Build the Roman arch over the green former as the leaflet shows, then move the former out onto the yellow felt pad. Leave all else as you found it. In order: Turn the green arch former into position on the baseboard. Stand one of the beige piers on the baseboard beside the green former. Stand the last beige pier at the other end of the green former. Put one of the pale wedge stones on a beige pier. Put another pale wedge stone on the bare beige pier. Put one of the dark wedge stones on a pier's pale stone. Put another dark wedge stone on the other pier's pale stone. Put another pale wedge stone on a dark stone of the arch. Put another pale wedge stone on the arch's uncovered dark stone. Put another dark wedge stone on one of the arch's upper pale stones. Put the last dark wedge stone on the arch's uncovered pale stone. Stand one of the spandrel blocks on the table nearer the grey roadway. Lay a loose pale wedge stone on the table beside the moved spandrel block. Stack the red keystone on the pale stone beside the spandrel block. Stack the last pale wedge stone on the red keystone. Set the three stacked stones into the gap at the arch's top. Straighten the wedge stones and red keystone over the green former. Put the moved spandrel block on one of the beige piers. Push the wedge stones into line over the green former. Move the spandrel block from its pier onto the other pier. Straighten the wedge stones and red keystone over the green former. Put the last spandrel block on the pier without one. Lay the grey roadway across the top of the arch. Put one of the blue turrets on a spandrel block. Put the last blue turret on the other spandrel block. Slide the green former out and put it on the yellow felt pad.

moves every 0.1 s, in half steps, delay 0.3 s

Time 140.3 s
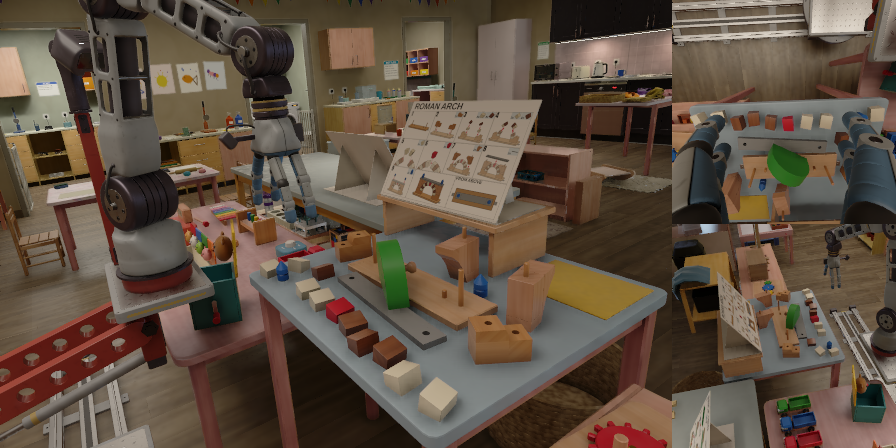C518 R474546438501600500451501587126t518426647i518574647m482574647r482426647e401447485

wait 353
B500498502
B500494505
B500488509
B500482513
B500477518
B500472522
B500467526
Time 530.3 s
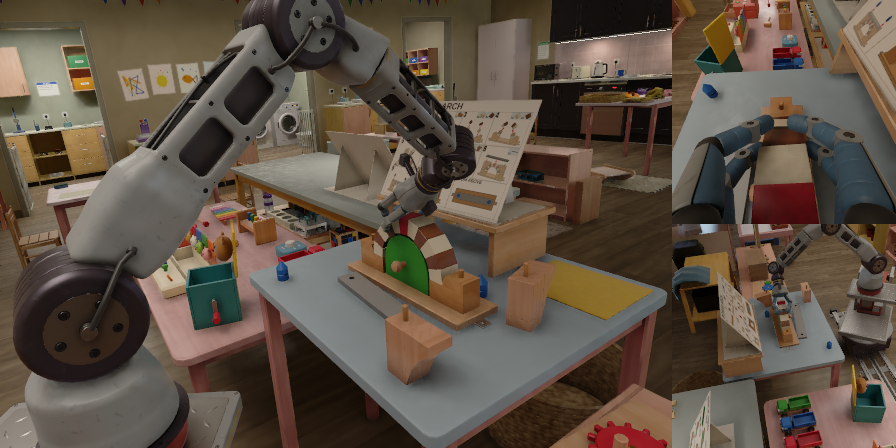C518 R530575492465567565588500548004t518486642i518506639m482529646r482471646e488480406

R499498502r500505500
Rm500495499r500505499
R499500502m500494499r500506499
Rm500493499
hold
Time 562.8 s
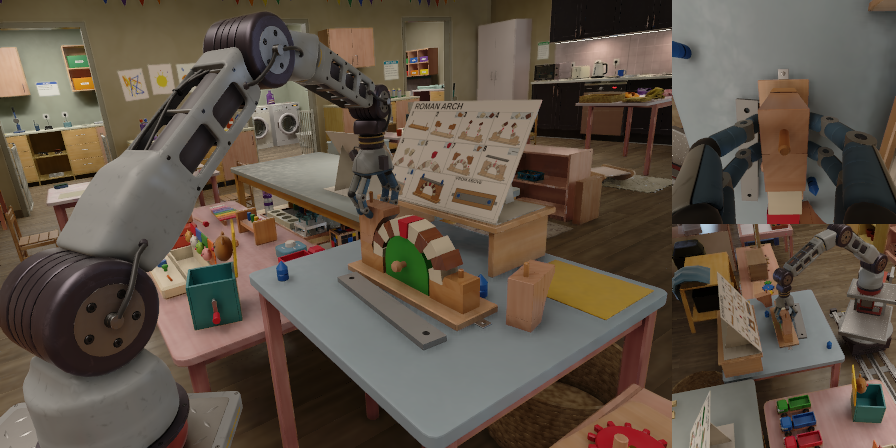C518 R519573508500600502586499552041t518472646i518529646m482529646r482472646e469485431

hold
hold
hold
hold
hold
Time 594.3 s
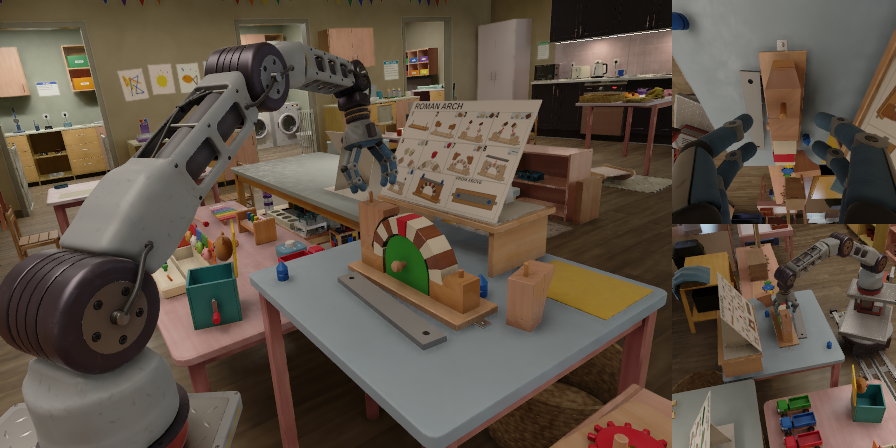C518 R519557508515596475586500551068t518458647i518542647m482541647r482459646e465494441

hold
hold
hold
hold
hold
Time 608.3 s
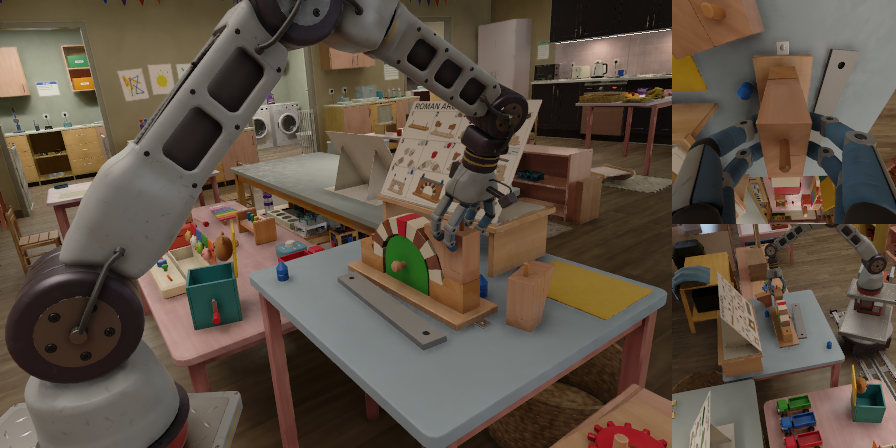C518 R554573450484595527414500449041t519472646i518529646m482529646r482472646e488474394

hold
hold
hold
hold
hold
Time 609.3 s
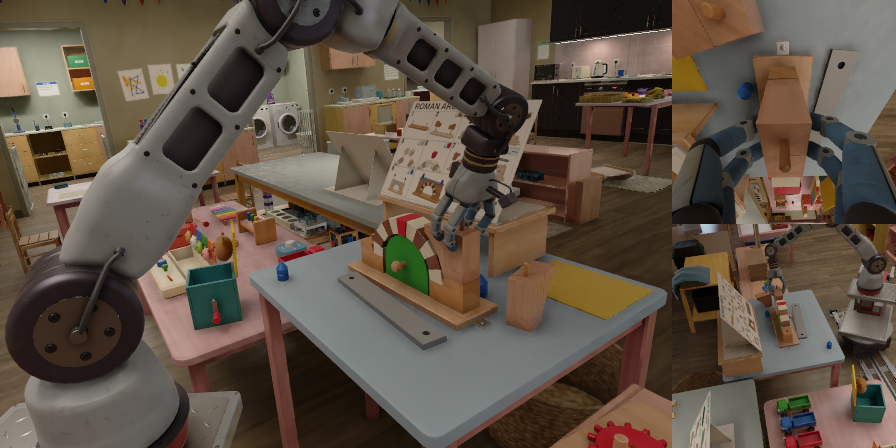C518 R554573450484595527414500449041t519472646i518529646m482529646r482472646e488474394

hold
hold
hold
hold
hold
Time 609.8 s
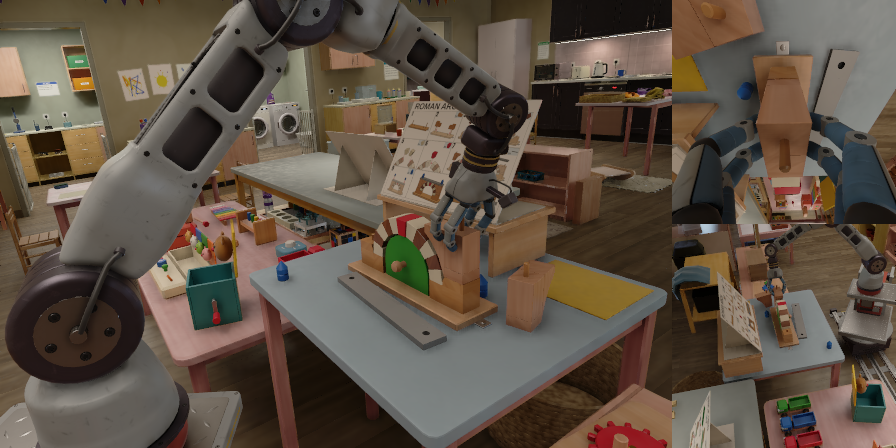C518 R554573450484595527414500449041t519472646i518529646m482529646r482472646e488474394

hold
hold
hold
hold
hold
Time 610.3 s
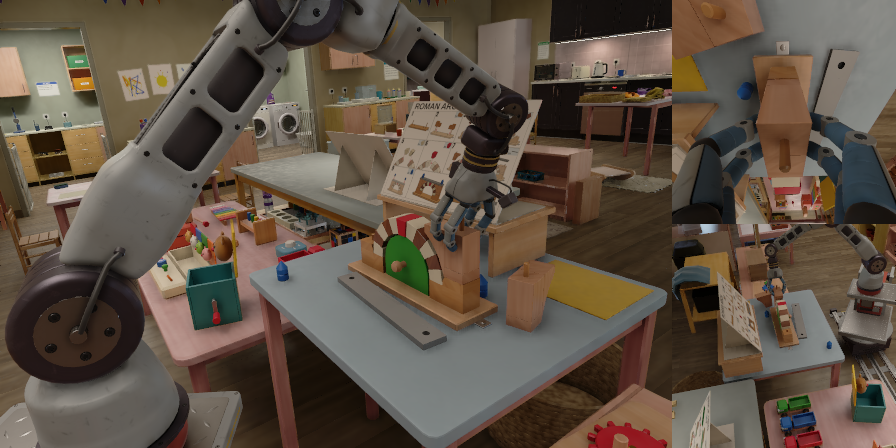C518 R554573450484595527414500449041t519472646i518529646m482529646r482472646e488474394

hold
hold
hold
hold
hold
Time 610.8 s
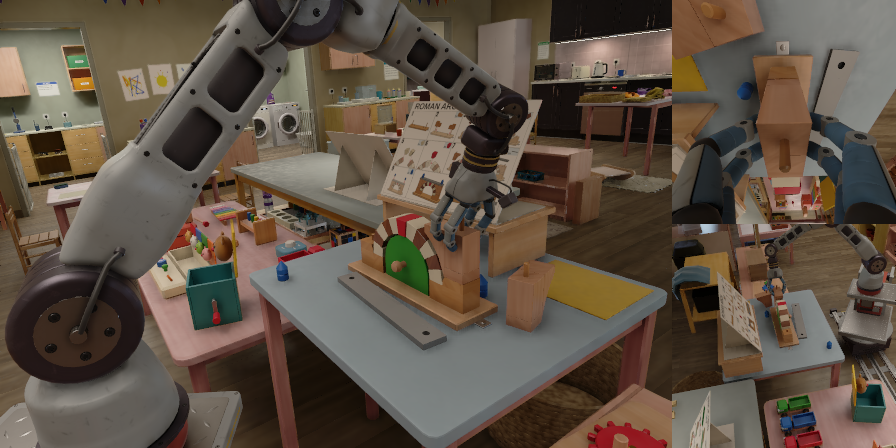C518 R554573450484595527414500449041t519472646i518529646m482529646r482472646e488474394

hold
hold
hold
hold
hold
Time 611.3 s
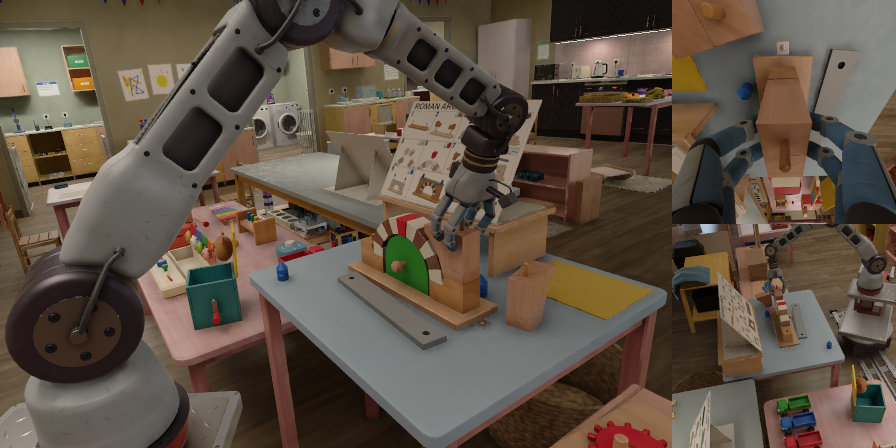C518 R554573450484595527414500449041t519472646i518529646m482529646r482472646e488474394

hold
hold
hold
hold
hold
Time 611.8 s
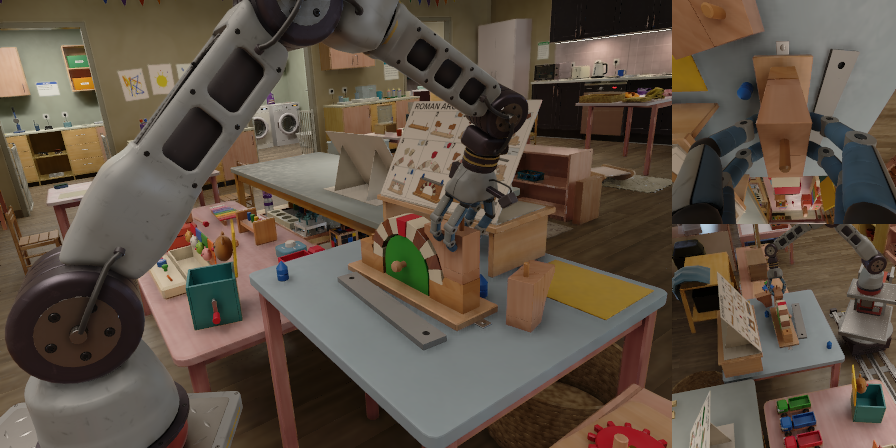C518 R554573450484595527414500449041t519472646i518529646m482529646r482472646e488474394

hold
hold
Rt500523492i500465486m500465487r500533487
R500500500t500510497i500484496m500485496r500515496
Rt500499500i500500501m500500501r500500501
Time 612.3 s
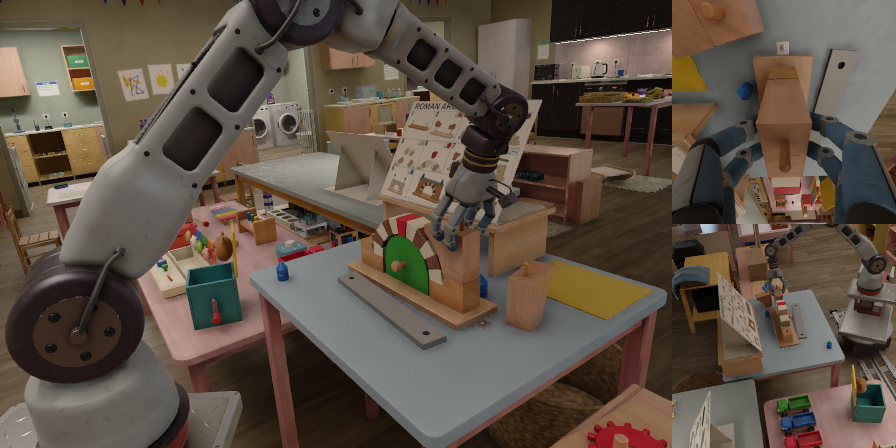C518 R554573450484595527414500449041t519472646i518529646m482529646r482472646e488474394

Ri500501500m500501500r500499500
hold
Rt500500499i500500499m500500499r500500499
Rt500498500i500501500m500501500r500499500
Rt500494500i500506500m500505500r500494500
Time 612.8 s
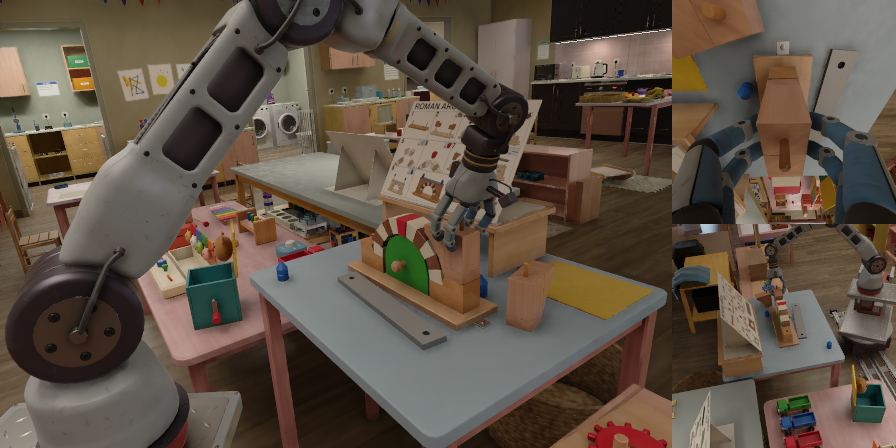C518 R554573450484595527414500449046t519470646i518531647m482531647r482470647e488474394

Rt500490501i500510500m500510500r500489500
R500496500t500491501i500509500
R500484500503500497500r500494500
R498470499508502494500t500498500i500502500
R496464499517504486500
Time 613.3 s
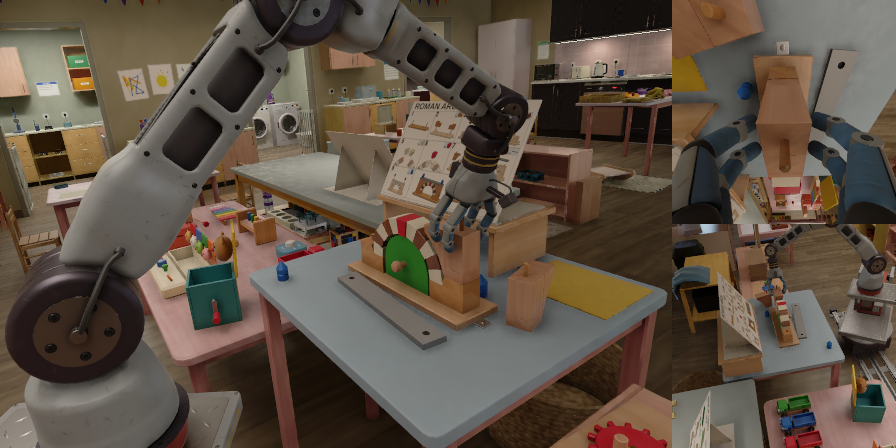C518 R554573450484595527414500449063t519460647i518540647m482539646r482461646e488474394

R495464503523506478500
R492462506527506473500
R491464510526506470500
R487464515523506467500
R483466522519506464500
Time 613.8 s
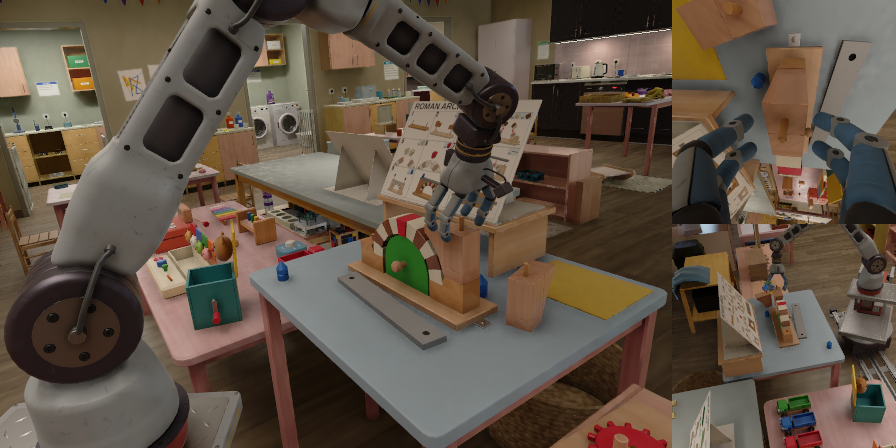C518 R553564451498591542414520453067t519459647i518541647m482541646r482459646e478465388

R479468529515506463500
R477474533511506464500
R474478536505506464500
R474480538501506463500
R473484542496506463500
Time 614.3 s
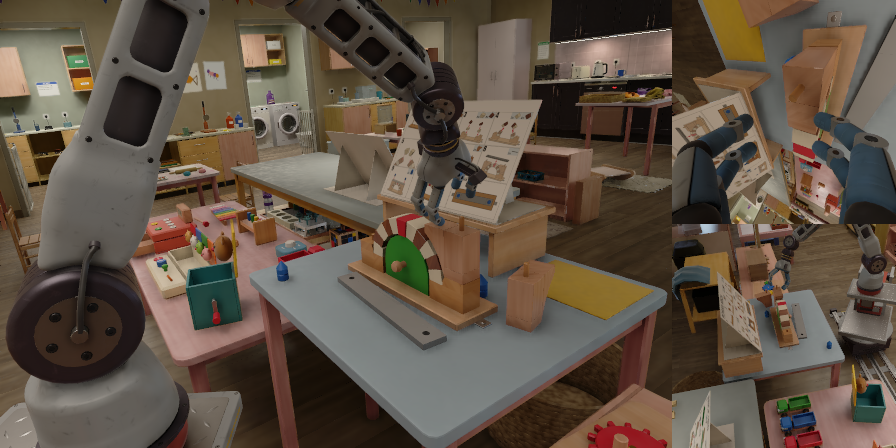C518 R550555457528579555423552463067t519458647i518541647m482541646r482459646e463455384

R473486542491506466500
R472490546489506467500
R471490548485508468500
R472494550480510469500
R471496548477512474500
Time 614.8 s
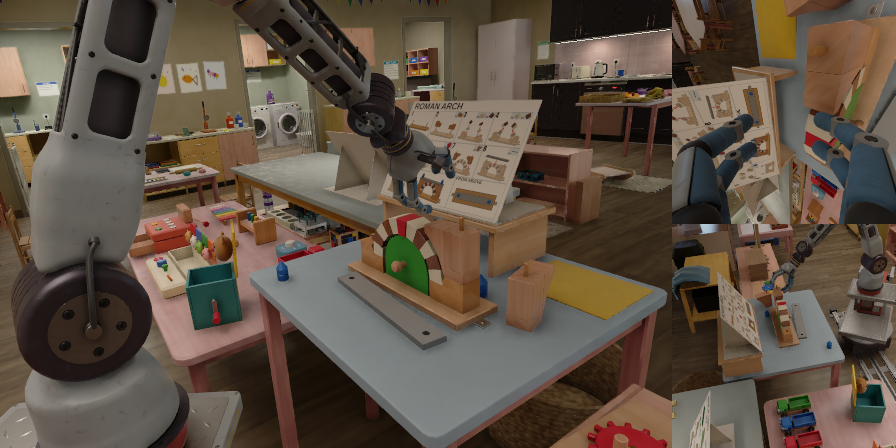C518 R543551467553568550441572464067t519458647i518541647m482541646r482459646e452452387

R473496548473512477500
R473498546471512479500
R473504548470514482500
R473506548469516486500
R474510551465518491500
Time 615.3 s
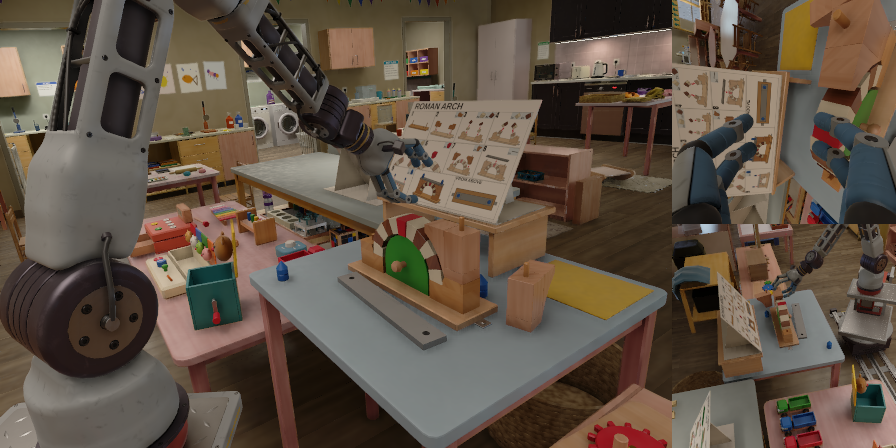C518 R537550479572562529454575453067t519459647i518541647m482541646r482459646e448455398

R475514547464520495500
R478522546466522500500
R479524542469522505500
R485528537470522510500
R486530531471524514500
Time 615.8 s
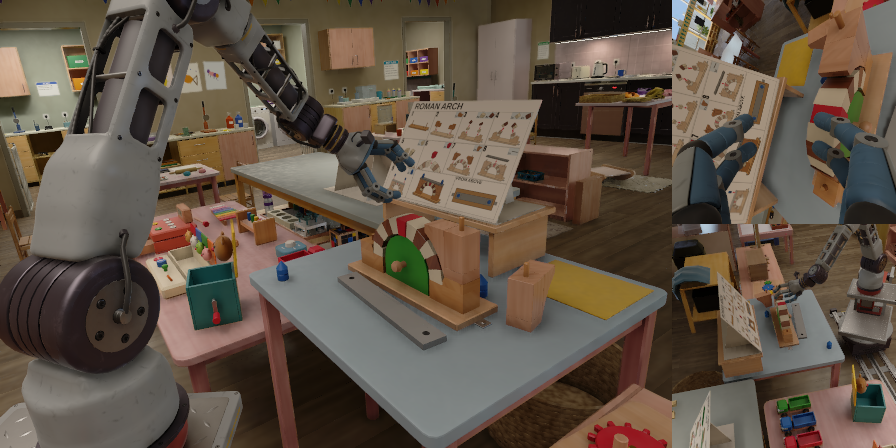C518 R530553490579562498450562440067t519459647i518541647m482541646r482459646e448464418

R490536526473524519500
R491536522475522522500
R497536516478522525500
R498536514481522528500
R502536509484520531500
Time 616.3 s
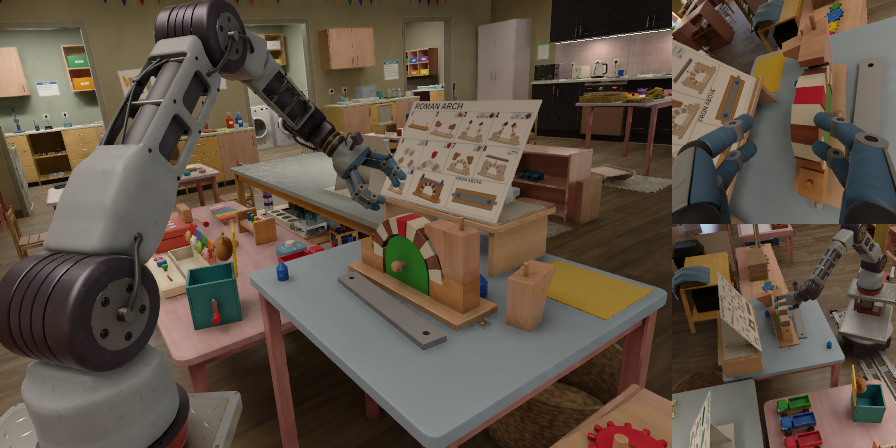C518 R525562497564568464429535439067t519459647i518541647m482541646r482459646e453482437

R502536507486518531500
R503532503489516530500
R503528503492512527500
R501522502496508520500
R502518501497504510500
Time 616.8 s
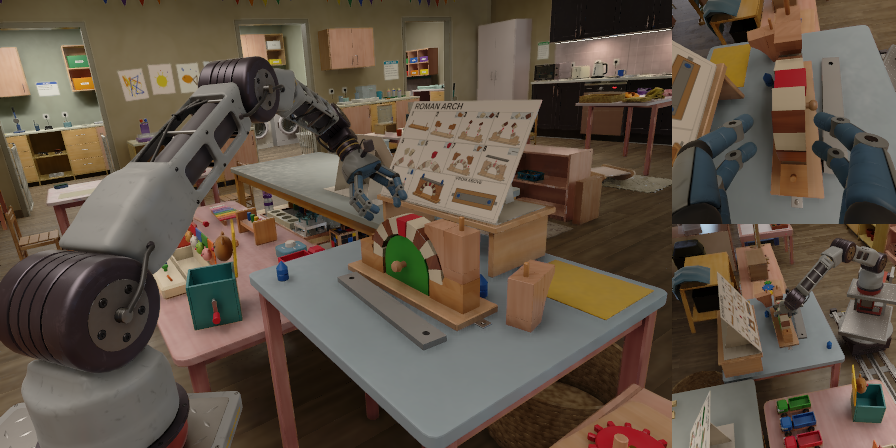C518 R525570499539576448415509449067t519459647i518541647m482541646r482459646e462502448

R500510500499502504500
R500506500
hold
hold
hold
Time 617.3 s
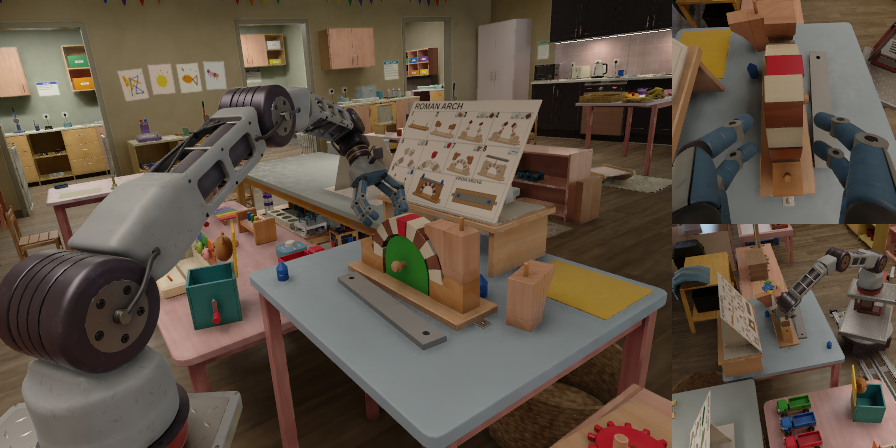C518 R525574499530578445412499452067t519459647i518541647m482541646r482459646e466510450

hold
hold
hold
hold
hold
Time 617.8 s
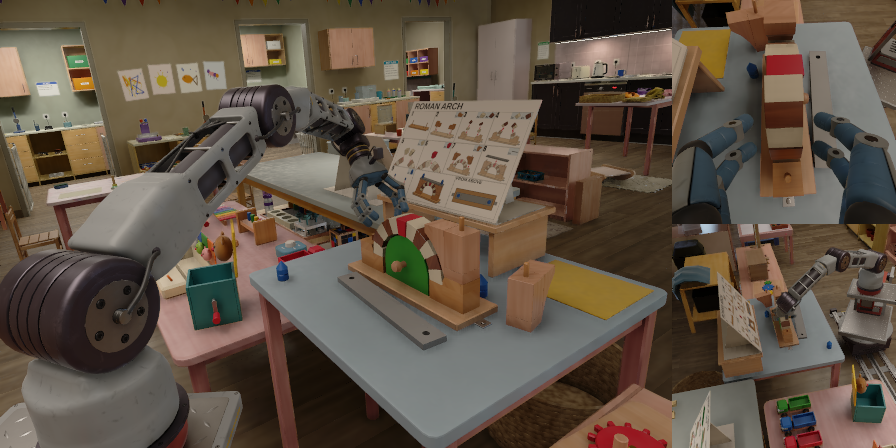C518 R525574499530578445412499452067t519459647i518541647m482541646r482459646e466510450

hold
hold
hold
hold
hold
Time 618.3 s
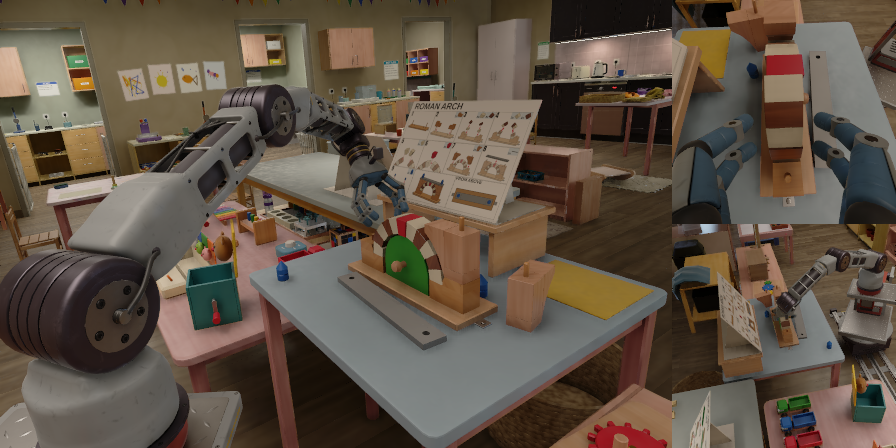C518 R525574499530578445412499452067t519459647i518541647m482541646r482459646e466510450

hold
R500514500500498500500t500502500i500498500m500498500r500502500
R498526499500496500500t500505500i500495500m500495500r500505500
R498534499t500505500
R498532499500498500500t500505500i500495500m500495500r500505500
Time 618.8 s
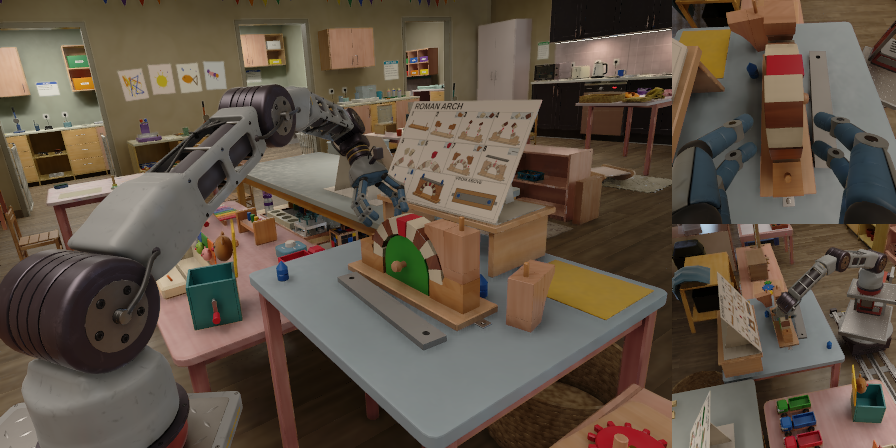C518 R525575499530578445413499451067t519459647i518541647m482541646r482459646e466510450

R498530499t500505500i500495500m500495500r500505500
R498524499t500505500i500495500m500495500r500505500
R500516500t500505500i500495500m500495500r500505500
R500510500t500505500i500495500m500495500r500505500
Rt500505500i500495500m500495500r500505500
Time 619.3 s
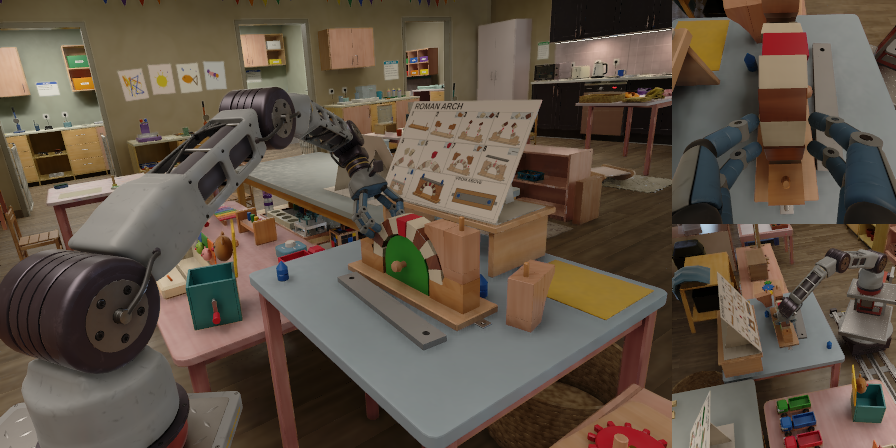C518 R524583499531578445413499450051t519467647i518534647m482534646r482466646e466511451

Rt500500499i500495500m500500501r500505500
Rt500505499i500494499m500495499r500505499
Rt500511497i500485496m500485496r500514496
Rt500518495i500477493m500476493r500522493
Rt500518495i500476492m500476493r500523493
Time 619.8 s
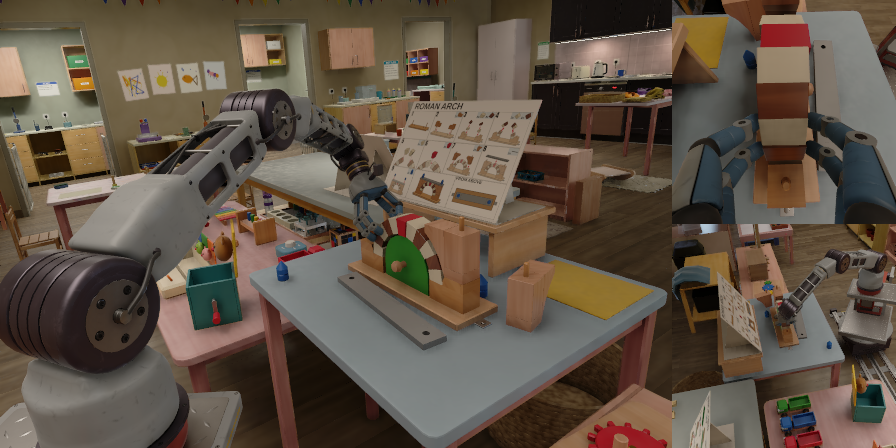C518 R524584499531578445413499450045t519469647i518530647m482531647r482470647e466511451

R501500498t500517495
hold
R503500497
R504500495
R504502495
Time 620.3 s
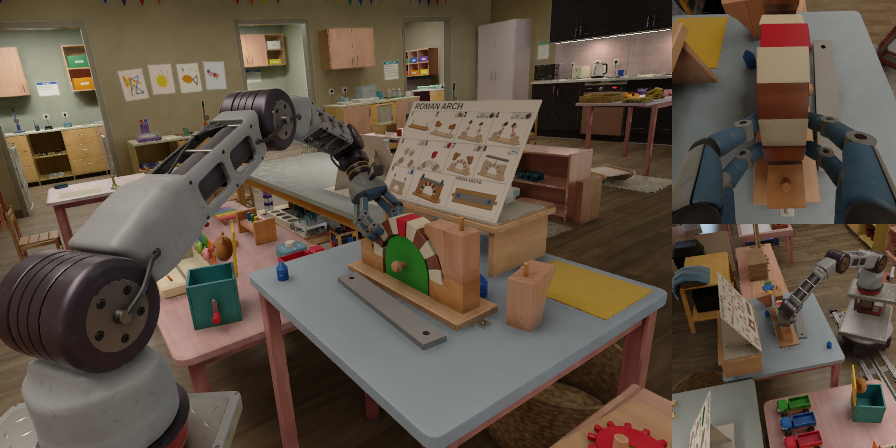C518 R524584499531578445413499450042t519471646i518529646m482529646r482471646e466511451

R501502496
R501502496
hold
hold
hold
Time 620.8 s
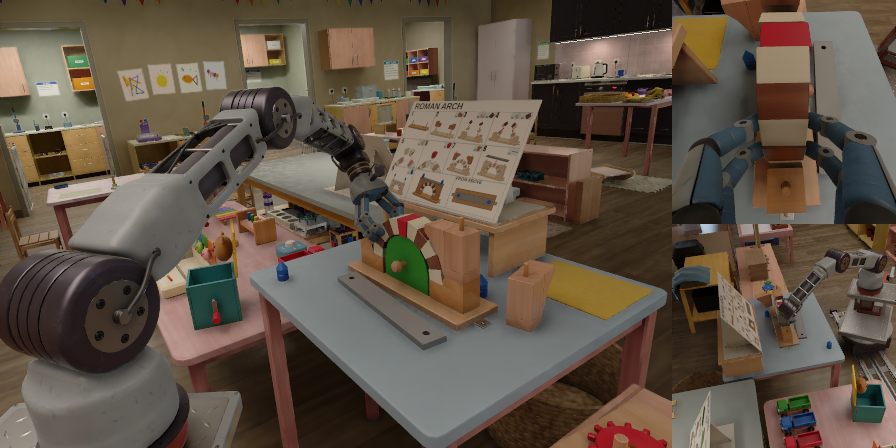C518 R525584498531578445413499450042t519471646i518529646m482529646r482471646e466510450

hold
hold
hold
hold
hold
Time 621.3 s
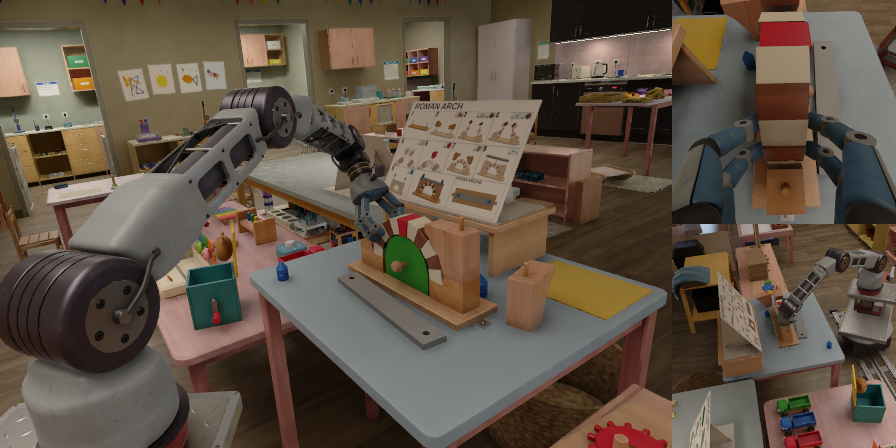C518 R525585498531578445413499450042t519471646i518529646m482529646r482471646e466510450

hold
hold
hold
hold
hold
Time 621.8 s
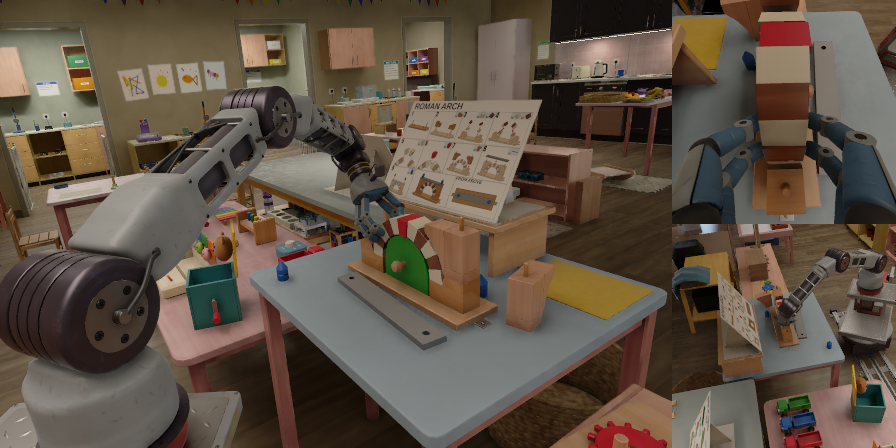C518 R525585498531578445413499450042t519471646i518529646m482529646r482471646e466510450

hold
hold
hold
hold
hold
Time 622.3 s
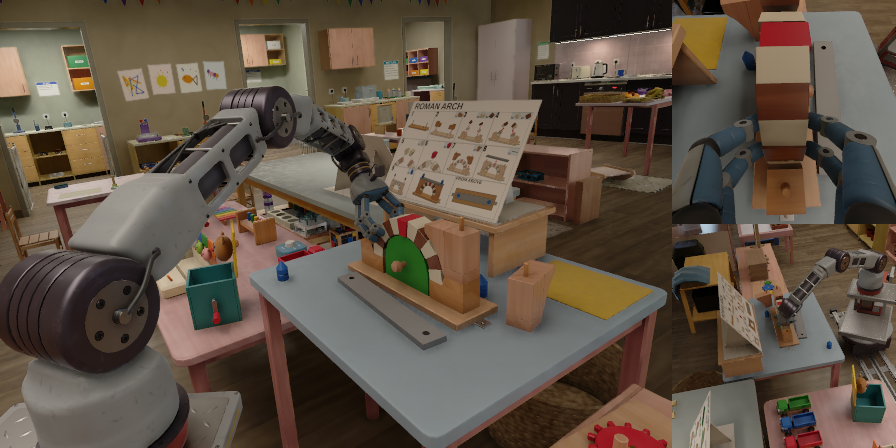C518 R525585498531578445413499450042t519471646i518529646m482529646r482471646e466510450

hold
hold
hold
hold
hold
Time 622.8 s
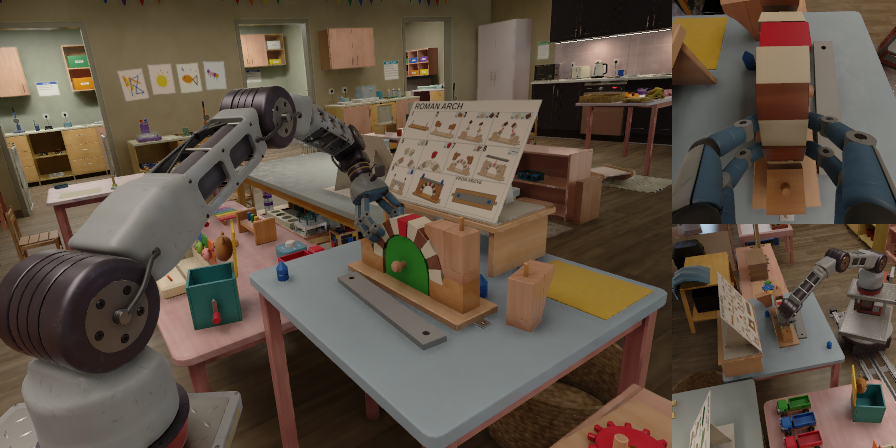C518 R525585498531578445413499450042t519471646i518529646m482529646r482471646e466510450

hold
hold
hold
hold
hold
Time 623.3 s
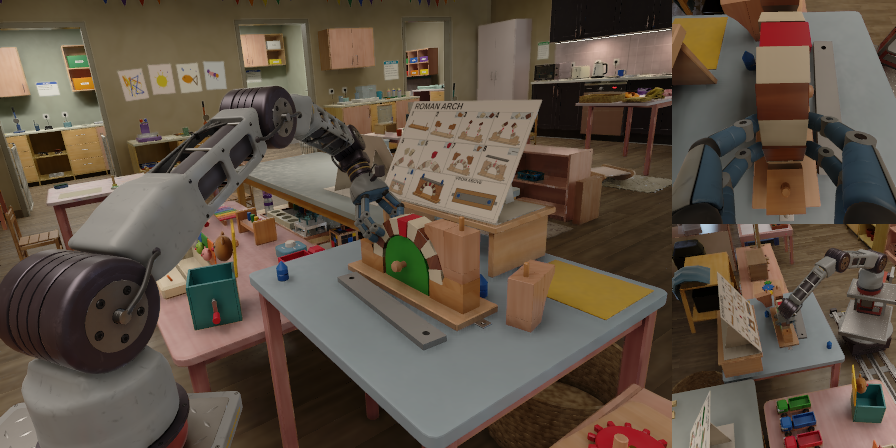C518 R525585498531578445413499450042t519471646i518529646m482529646r482471646e466510450

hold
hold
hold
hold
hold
